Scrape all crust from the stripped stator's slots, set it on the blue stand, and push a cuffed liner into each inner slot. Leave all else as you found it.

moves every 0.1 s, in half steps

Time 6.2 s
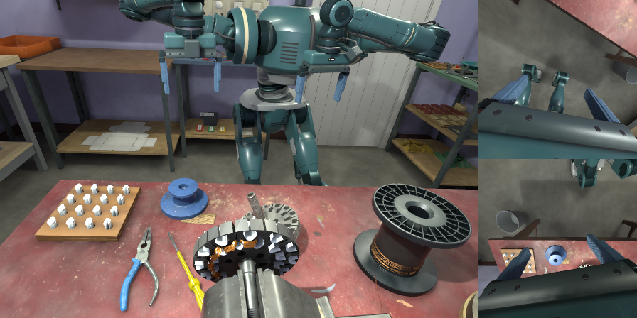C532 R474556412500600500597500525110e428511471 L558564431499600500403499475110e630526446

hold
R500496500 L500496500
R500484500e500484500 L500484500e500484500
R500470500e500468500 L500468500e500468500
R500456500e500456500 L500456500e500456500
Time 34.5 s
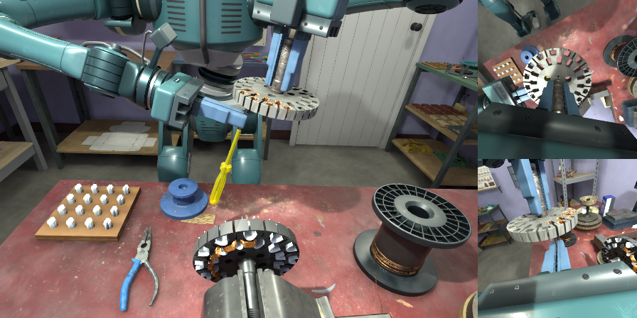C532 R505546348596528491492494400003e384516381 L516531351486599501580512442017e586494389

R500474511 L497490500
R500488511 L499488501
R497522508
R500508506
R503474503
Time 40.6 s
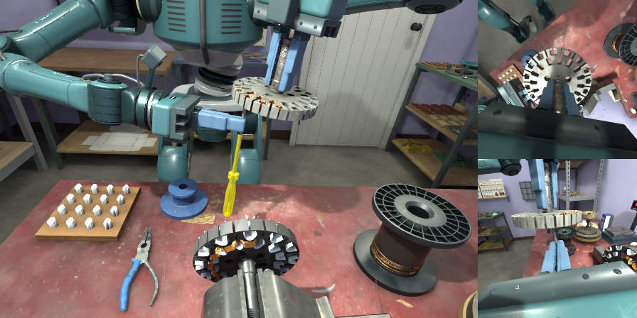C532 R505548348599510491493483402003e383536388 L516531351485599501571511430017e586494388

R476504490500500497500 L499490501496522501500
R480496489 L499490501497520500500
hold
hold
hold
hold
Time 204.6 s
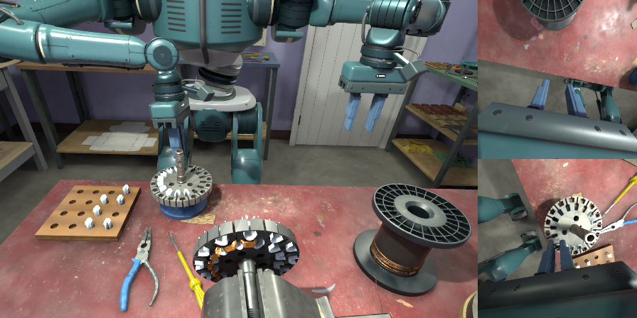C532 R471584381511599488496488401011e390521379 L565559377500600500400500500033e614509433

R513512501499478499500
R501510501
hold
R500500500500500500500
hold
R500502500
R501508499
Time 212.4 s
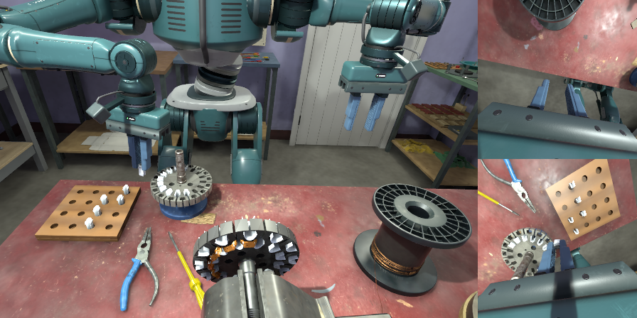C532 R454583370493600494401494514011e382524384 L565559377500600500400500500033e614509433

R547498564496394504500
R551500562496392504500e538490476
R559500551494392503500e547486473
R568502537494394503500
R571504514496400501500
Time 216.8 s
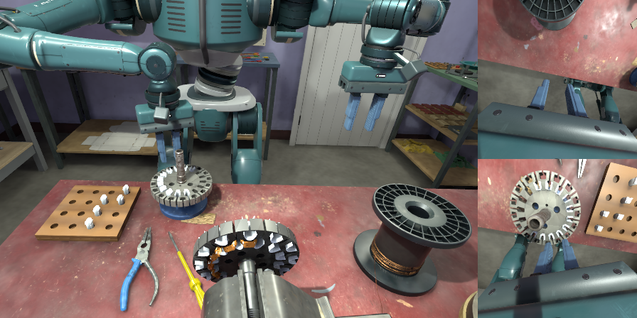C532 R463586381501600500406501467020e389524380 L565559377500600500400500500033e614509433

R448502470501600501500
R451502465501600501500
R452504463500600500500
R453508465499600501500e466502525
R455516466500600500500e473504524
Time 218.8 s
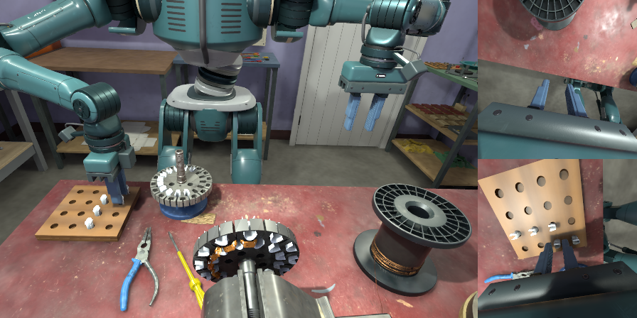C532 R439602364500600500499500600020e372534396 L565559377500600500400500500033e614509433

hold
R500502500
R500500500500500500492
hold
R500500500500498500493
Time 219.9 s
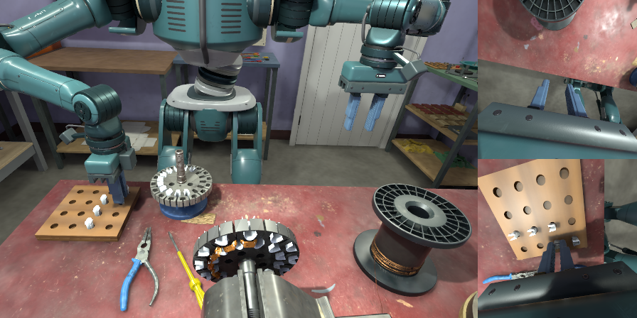C532 R439602364500600500498500600011e372534396 L565559377500600500400500500033e614509433

R506450506500486500500
R521434516501454504500
R538436530503420506500
R549440538504398507500
R551450543503392508500
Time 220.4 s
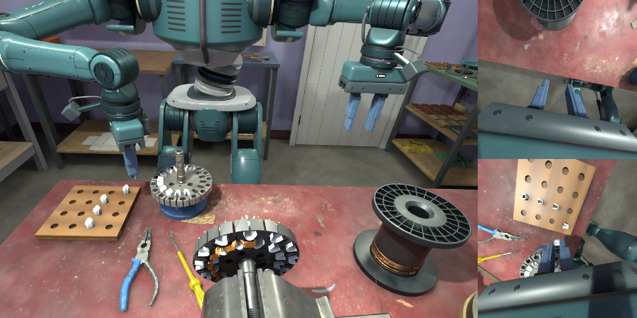C532 R447586371496600500441497581011e376527390 L565559377500600500400500500033e614509433

R556468545501392510500e555478453
R564484547499390510500e565480452
R569494547497390508500
R573498545497390506500
R579500531496392504500
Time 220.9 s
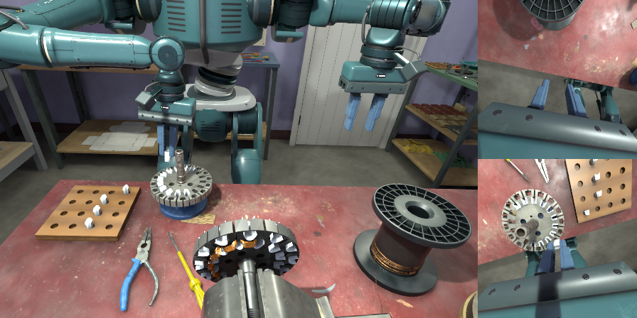C532 R465582383492599491401492494011e393524378 L565559377500600500400500500033e614509433

R582500512494394506500
R576502486493400504500
R564506470494412500500
R537510475496444499500
R514514489499476499500
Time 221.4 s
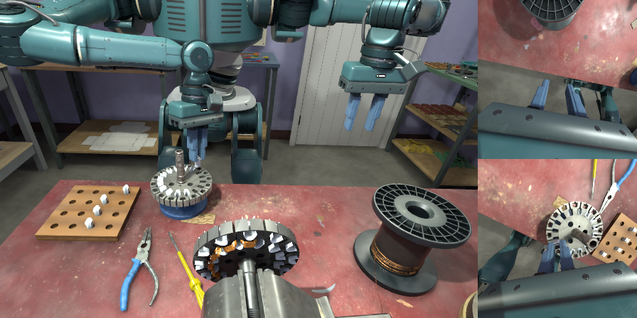C532 R481584379500598483429488430011e407521373 L565559377500600500400500500033e614509433

hold
hold
R499500499
hold
R500502500
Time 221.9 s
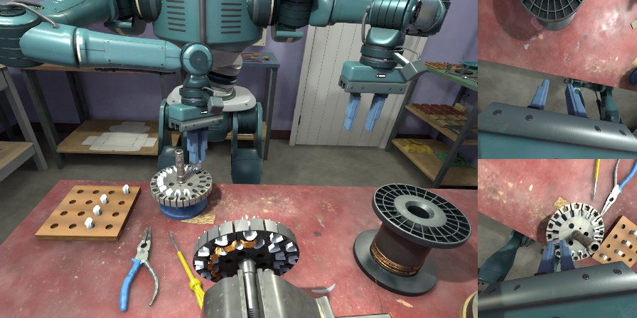C532 R481585379500599483430488430011e407521373 L565559377500600500400500500033e614509433

R500510500
R500518500500498500500
R499514501
R499506504
R500502503504500501500
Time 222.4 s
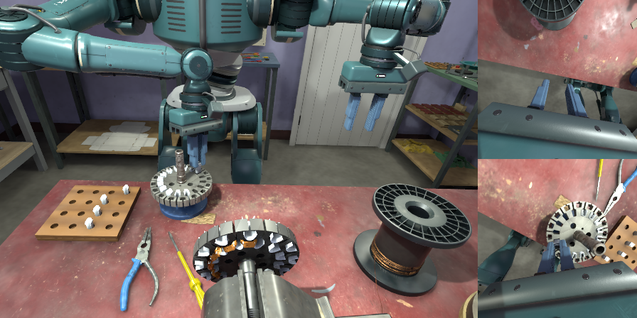C532 R481587379501599483431488429011e407523373 L565559377500600500400500500033e614509433

R501502501510500501500
R503504497520500500500
R501506496524500499500e490500501
R501504496517500497500
hold
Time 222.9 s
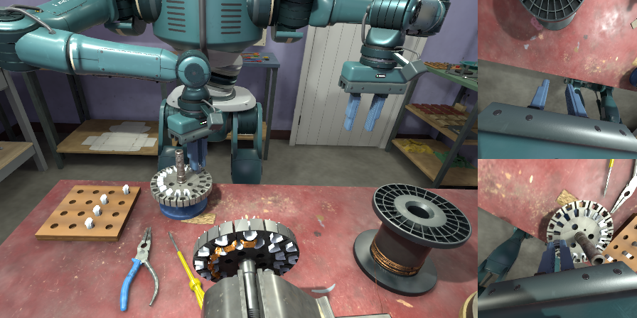C532 R481588378501600498431499428011e406523373 L565559377500600500400500500033e614509433

hold
hold
R501508499503500500500
R500516497506500500500
R500520497
R500516500
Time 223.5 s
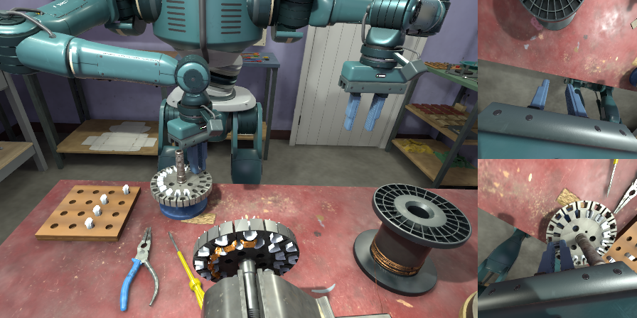C532 R481591378501600500431501428011e406524374 L565559377500600500400500500033e614509433

R500510500
R500504500500500500510
R500500500500500500509
R500500500
hold
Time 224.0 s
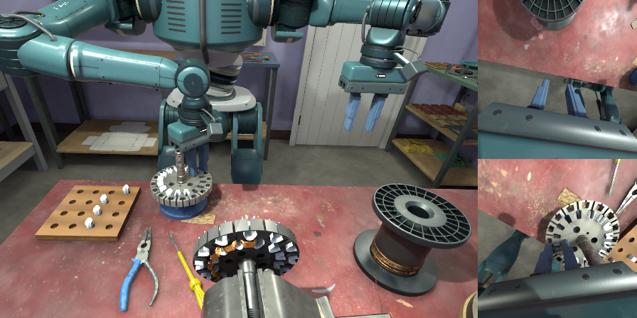C532 R481592378501600500431501428020e406525374 L565559377500600500400500500033e614509433

hold
hold
R494478508500514500500
R487458518500530500500
R472466531499558501500
R457488537500584500500
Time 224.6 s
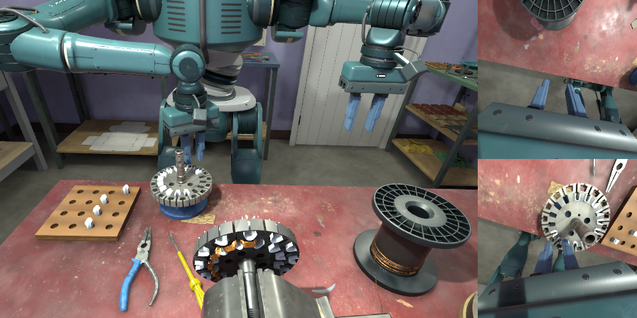C532 R477586383500600500412500452020e403523374 L565559377500600500400500500033e614509433

R441500522500598500500
R431500501500600500500
R428500484500600500500
R428502476500600500500
R429504472501600501500e433498538
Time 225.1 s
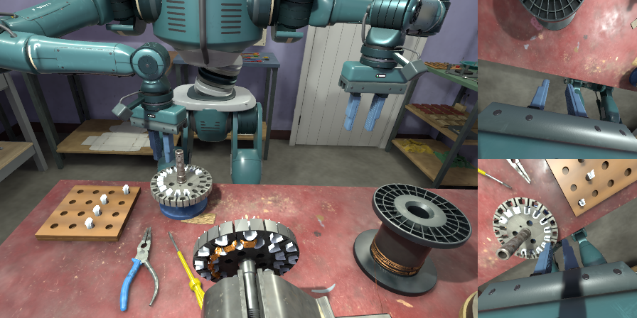C532 R459586381500600499408501540020e385527383 L565559377500600500400500500033e614509433

R432510472500600500500
R436522473500600500500
R441534477500598500500
R446540477500594500500
R453540481500586500500
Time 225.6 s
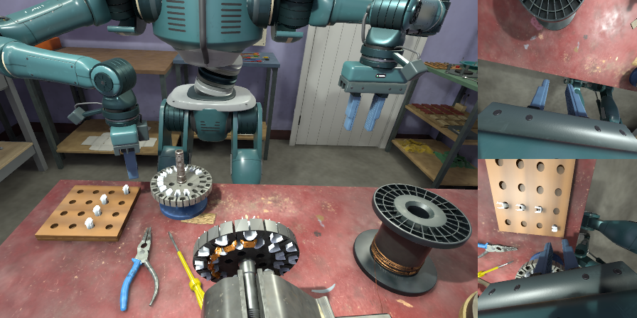C532 R443594375500600500473500596020e372530394 L565559377500600500400500500033e614509433

R465530484500564500500
R479520490500540500500e487500513
R492510494500518500500
R497502500500506500500
R500500500
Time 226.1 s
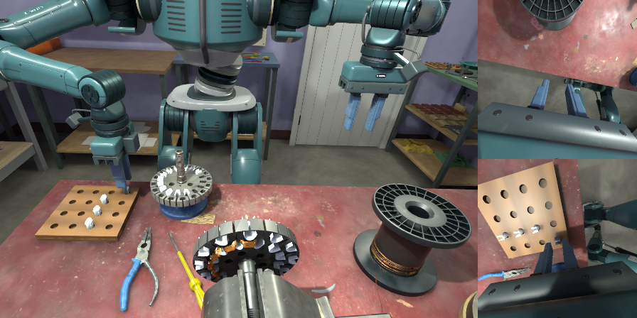C532 R439598373500600500499500600020e369531398 L565559377500600500400500500033e614509433

R500500500
hold
hold
hold
R501500501
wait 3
R500512500
R500524500
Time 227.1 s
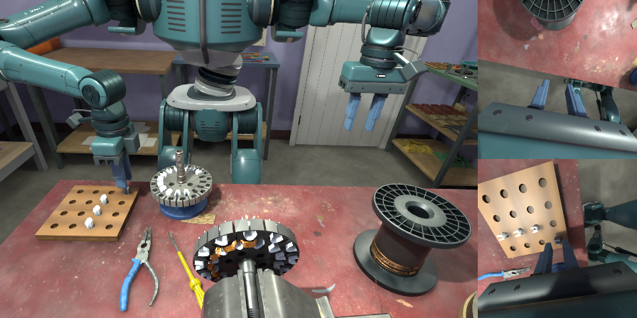C532 R439598373500600500498500600020e369531398 L565559377500600500400500500033e614509433

R500524500
R500514500
R500506500
hold
hold
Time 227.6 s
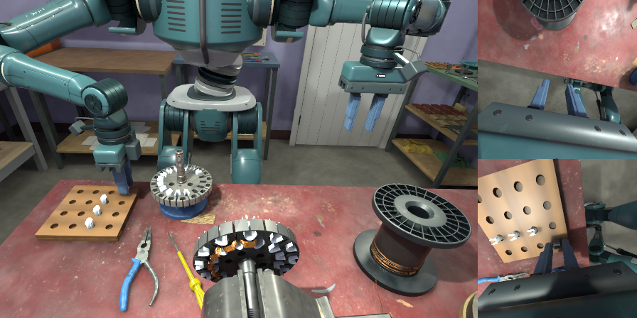C532 R439602373500600500498500600020e369533398 L565559377500600500400500500033e614509433

R500500500500498500492
hold
R500500500500500500494
R500500500500500500495
hold
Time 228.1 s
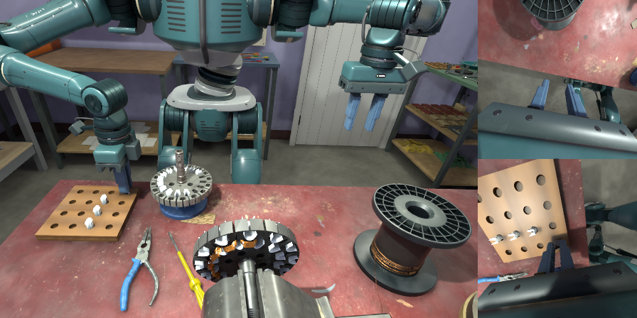C532 R439602373500600500498500600011e369533398 L565559377500600500400500500033e614509433

hold
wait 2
R501474501500498500500
R510448504501488501500
R532428513501452504500
R555428524504416507500
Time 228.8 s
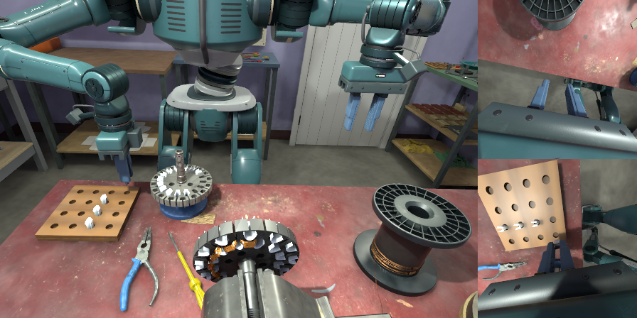C532 R442593374499600500483499599011e371530395 L565559377500600500400500500033e614509433

R572438530504398510500e568474432
R582454534503392511500e586476428
R590474537500392511500e602484432
R596492534499392510500
R602500517497390508500
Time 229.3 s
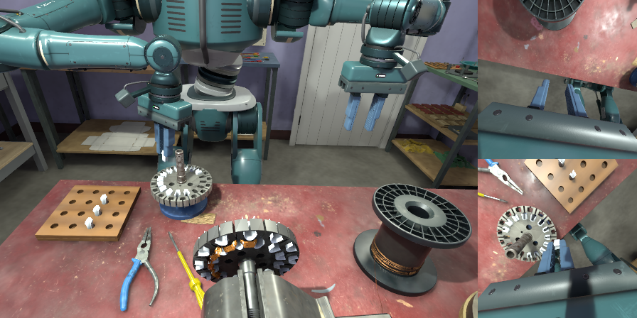C532 R464583383490599496410493542011e394525378 L565559377500600500400500500033e614509433

R600500496496392507500
R585502466494400506500
R564506448494410503500
R537510458496442501500
R513512479497476500500
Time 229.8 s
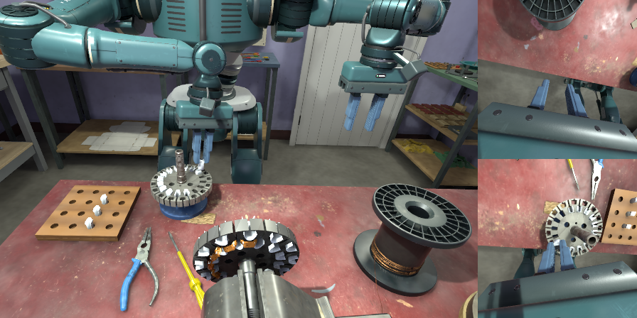C532 R483584376493599485408488463011e413521372 L565559377500600500400500500033e614509433

R501510493
hold
hold
hold
R500510500
R500518500501500499500
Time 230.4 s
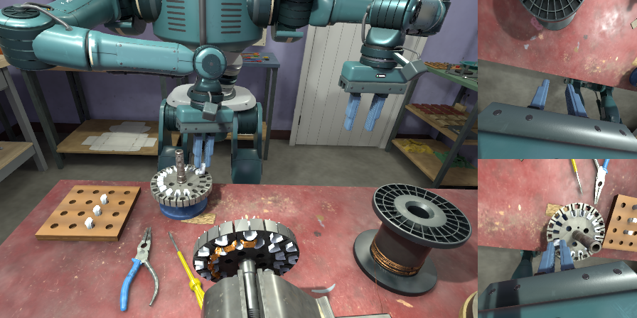C532 R484586375494598484409488461011e413522372 L565559377500600500400500500033e614509433

R500516503
R499506504
R500502503504502499500
R503502500510502499500
R501504499518500493500
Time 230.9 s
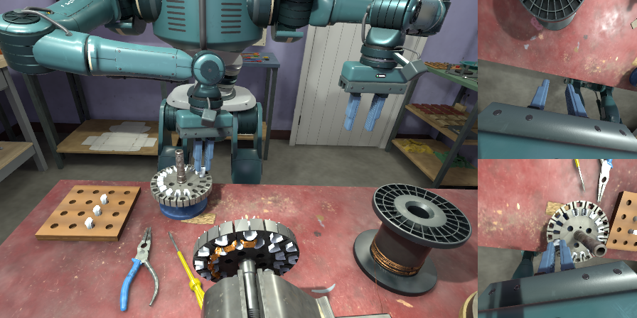C532 R484588375494599487408490462011e413523372 L565559377500600500400500500033e614509433

R500506497523500489500
R500506497516500490500
hold
hold
hold
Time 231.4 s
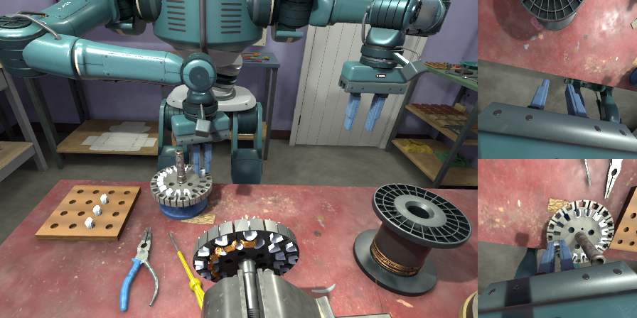C532 R484589375500600498408499461011e409525374 L565559377500600500400500500033e614509433

R500506500504500499500
R500514497
R500518497504500499500
R500518500
hold
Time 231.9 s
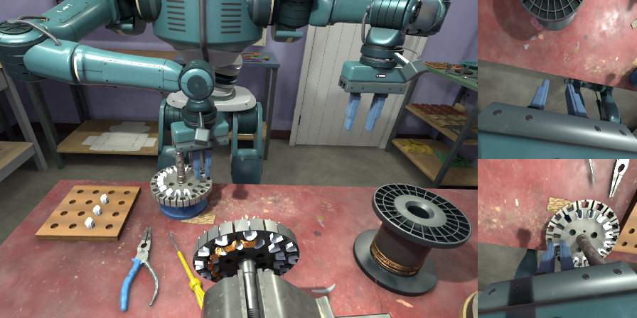C532 R483592374501600501408501461011e408527374 L565559377500600500400500500033e614509433

R500504500500500500510
R500502500500500500509
R500500500
hold
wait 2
R494478511500512500500
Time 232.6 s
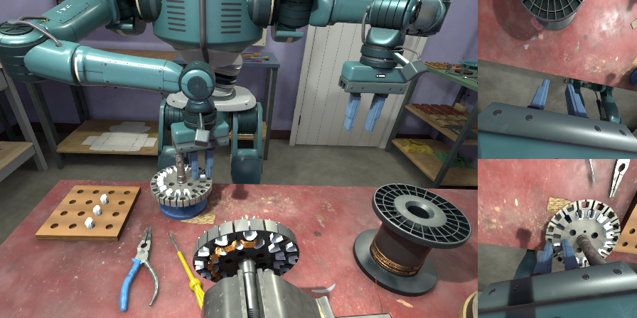C532 R484592374501600500408501461020e408527374 L565559377500600500400500500033e614509433

R484458527500528500500e484482499
R460466545500556500500e459490507
R433490552500582500500e435508520
R409500528500596500500
R398502491500598500500
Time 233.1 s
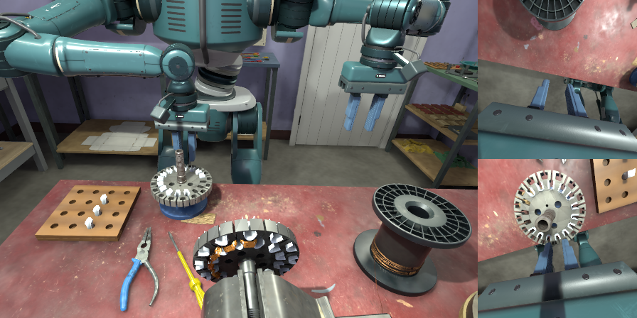C532 R471586384501600500401501515020e395527378 L565559377500600500400500500033e614509433

R394502464501598501500
R397506450501598501500
R403518445500598500500
R405534445500598500500e433500555
R410542449501594501500e448502549
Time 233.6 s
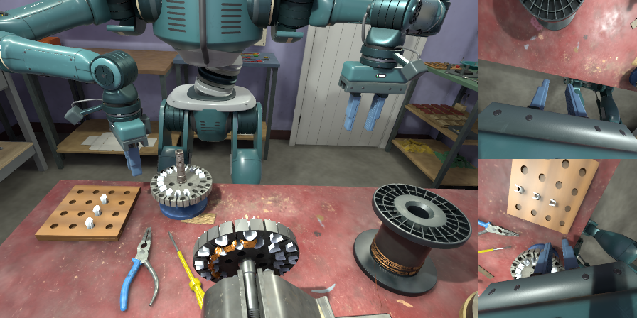C532 R444590372501600500451501587020e372527393 L565559377500600500400500500033e614509433

R421542455501584501500e460506542
R442532467500562500500e473502530
R463520480499538501500e486502517
R482508490499518501500
hold
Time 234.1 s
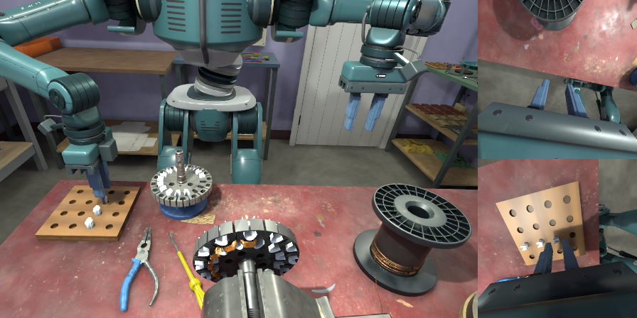C532 R430597364500600500498500600020e366528400 L565559377500600500400500500033e614509433

hold
R501500499500500500500
hold
R500502500
R500512500
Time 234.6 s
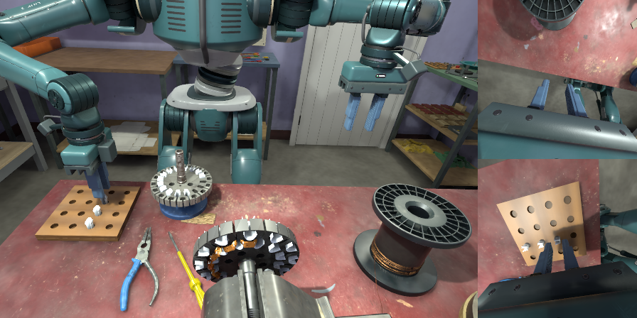C532 R430598364500600500498500600020e366528400 L565559377500600500400500500033e614509433

R500522500500498500500
R501524501
R501516501
R500508500
hold
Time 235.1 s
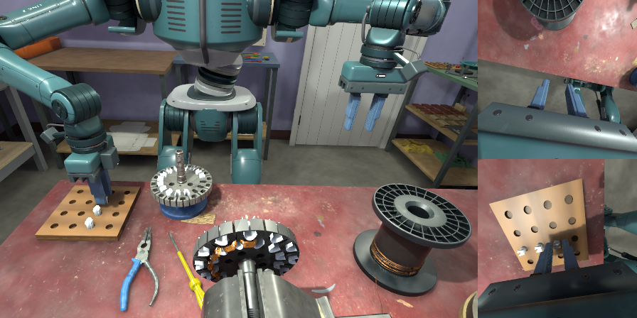C532 R430602364500600500498500600020e366530400 L565559377500600500400500500033e614509433

hold
R500500500500500500492
hold
hold
R500498500500500500495
hold
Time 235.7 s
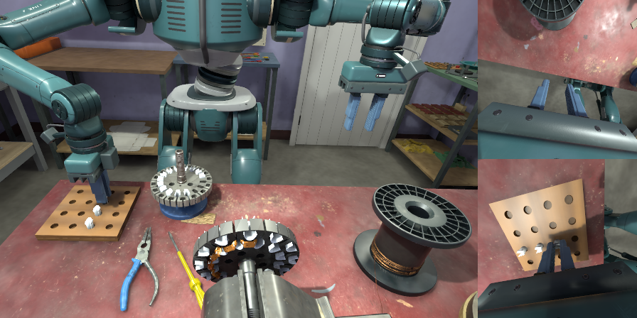C532 R430602364500600500498500600011e366530400 L565559377500600500400500500033e614509433

hold
hold
hold
R500478500
R507456504500494500500
R535442521503470503500
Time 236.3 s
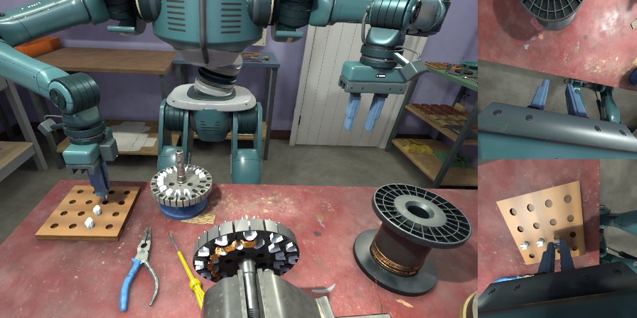C532 R431596365500600500494500600011e366528400 L565559377500600500400500500033e614509433

R566440541504446507500
R585442548504432507500
R592448553504428507500e569486434
R595464555503426508500e586488431
R600480555501424510500
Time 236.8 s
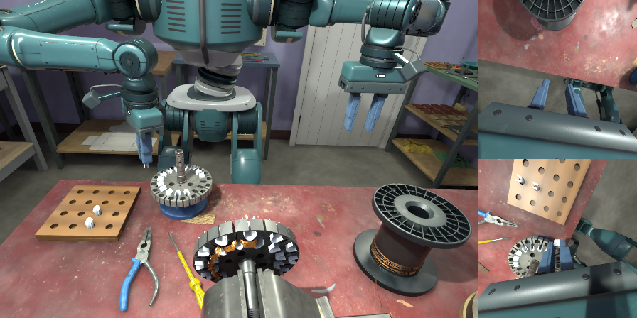C532 R455583378492600500436495576011e381525385 L565559377500600500400500500033e614509433

R606492550500426508500
R606500536500428508500
R606500505499426507500
R602500469497426506500
R572504439497434506500
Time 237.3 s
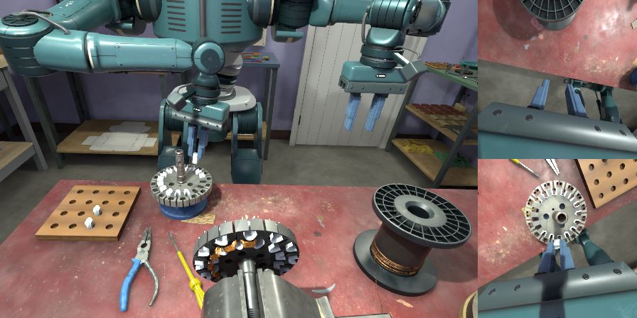C532 R482583379487599492403489520011e412524373 L565559377500600500400500500033e614509433

R541506425496444504500
R514510446497466500500
R503512477
R499510496
hold
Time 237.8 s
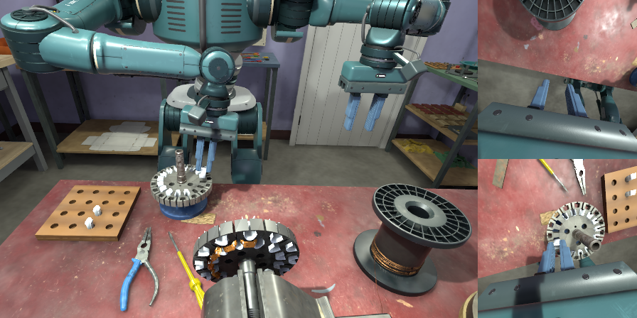C532 R485585371488599488401488500011e417523372 L565559377500600500400500500033e614509433

R499500499500500500500
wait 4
R500510500
R500520500
R500516503
R501508504
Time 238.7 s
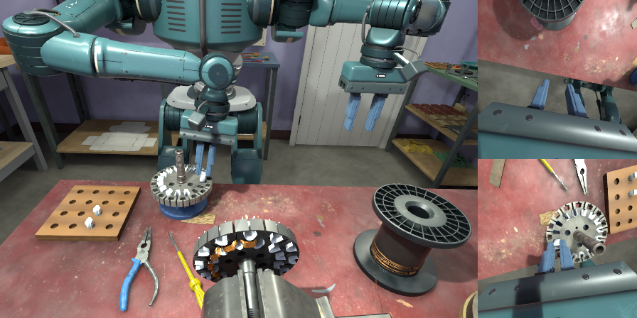C532 R485588371488599488401488500011e417524372 L565559377500600500400500500033e614509433

R503502503504500499500
R503504500508500494500
R500504497514500486500
R497506497516500482500
R497506497511500486500
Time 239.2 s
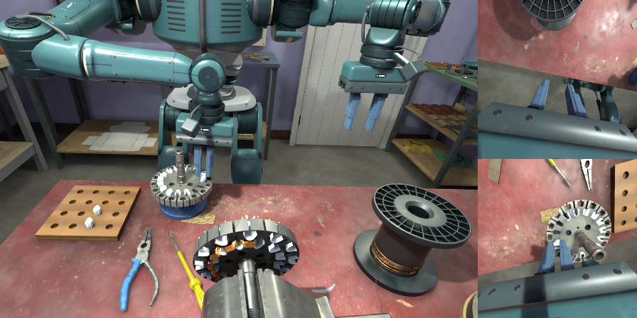C532 R485588370496600496400496499011e412526373 L565559377500600500400500500033e614509433

hold
hold
hold
R500506497501500499500
R499514499504500496500
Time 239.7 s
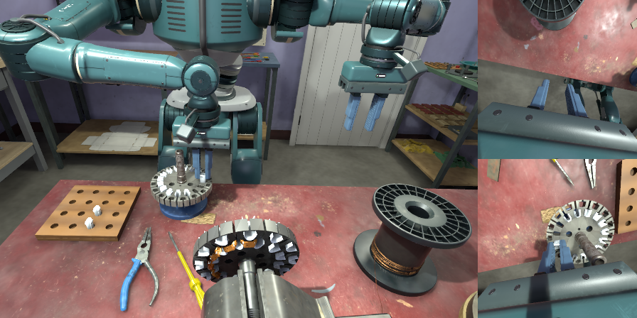C532 R484590370499600499400499499011e410527374 L565559377500600500400500500033e614509433

R499518499
R500516500
R500510500
R500504500500500500510
R500502500500500500509
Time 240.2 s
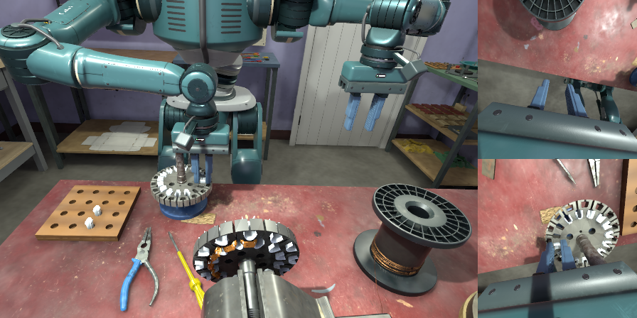C532 R484592370500600500400500499019e410528374 L565559377500600500400500500033e614509433

hold
hold
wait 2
R501478484500510500500
R500460466500522500500
R485466439500546500500
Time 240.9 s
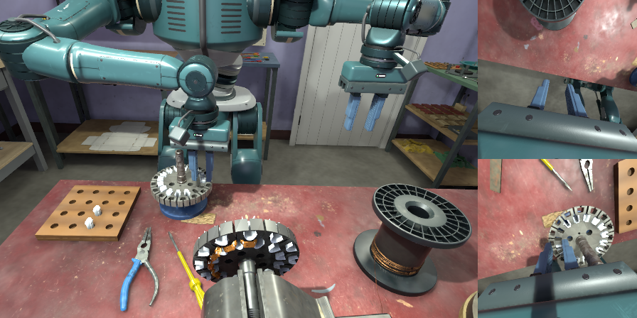C532 R484587365500600500400500510020e410527374 L565559377500600500400500500033e614509433

R461486426500566500500
R428498436500576500500
R401500463500578500500e418496522
R387502486500578500500e401496534
R383506498499578499500e399498544
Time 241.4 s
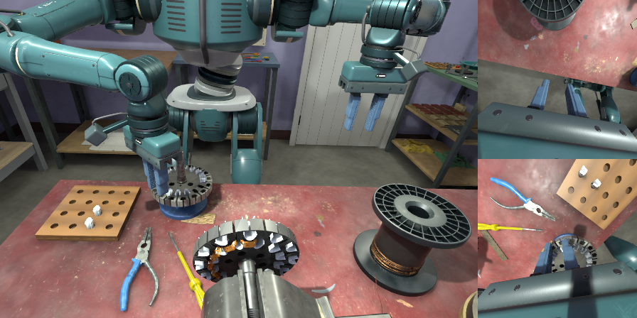C532 R461587354500600500430500571020e393525378 L565559377500600500400500500033e614509433

R387522503500576500500
R388534501500578500500
R395540503500574500500
R405538504500566500500
R431530501500548500500
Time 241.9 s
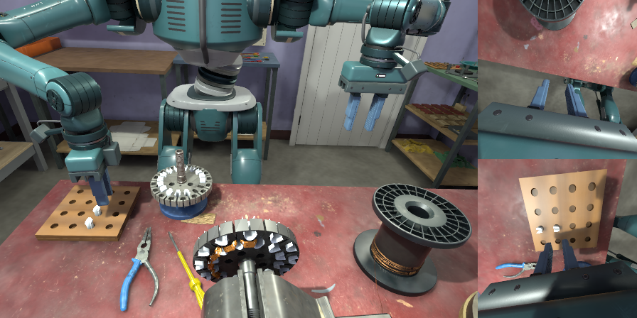C532 R434596355500600500488500599020e372528393 L565559377500600500400500500033e614509433

R458518500501530501500
R480508500501514501500
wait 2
R500500500500500500500
R500502500
R500514500
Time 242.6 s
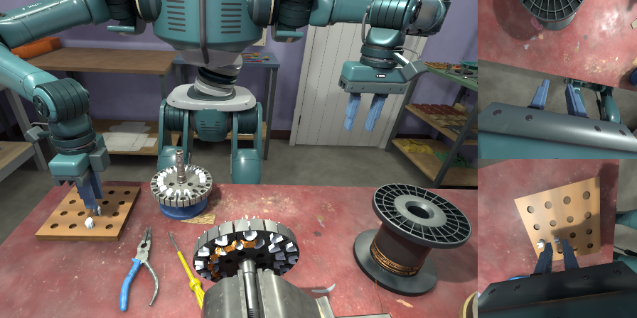C532 R430597355500600500498500600020e369528396 L565559377500600500400500500033e614509433

R501526499
R501526499
R499516499
hold
R500502500
